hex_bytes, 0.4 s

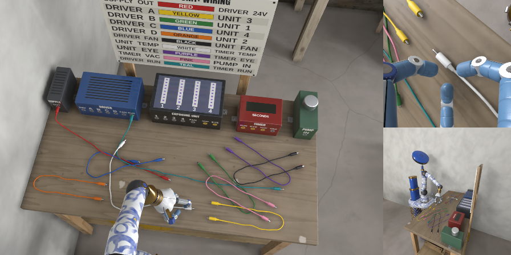R -29 1451 333, 57 82 -2, -82 57 3, 27, tips 0 -21 133, 19 11 133, -19 11 133. Base. Camera 1478, 0 91 42, 100 0 0

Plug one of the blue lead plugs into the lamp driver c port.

80387E752800800800CEB800800800800800800800800800800800800
